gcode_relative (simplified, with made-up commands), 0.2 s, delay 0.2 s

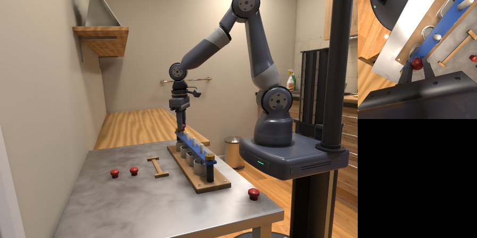R 398 -144 128, 0 0 -100, 60 80 0, 28. Base. Camera 644 725 342, -26 -95 -20, -96 27 -6

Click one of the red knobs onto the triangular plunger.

G91 G1 X-0.6 Y-0.1 Z0.8 A0.0 B0.0 C0.0 S0.0
